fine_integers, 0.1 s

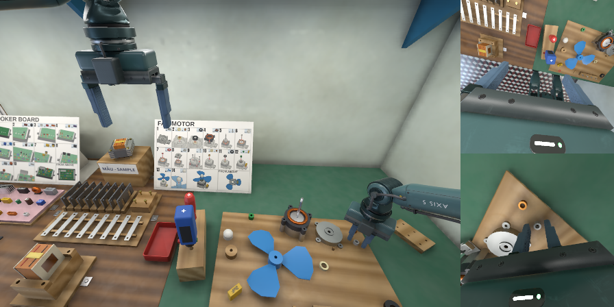R 504 -378 29, 0 -1 -100, -64 -77 1, 28. L 459 205 440, 0 0 -100, 0 -100 0, 110. Base. Camera 118 4 588, 84 4 -54, 5 -100 0
50438,-37845,2948,29500,-10577,-14,2845,45897,20467,43958,31413,15,-8,11000,0,0,0

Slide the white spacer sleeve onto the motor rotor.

50443,-37842,2757,29506,-10573,1,2845,45896,20474,43959,31412,16,-8,11000,2,0,0
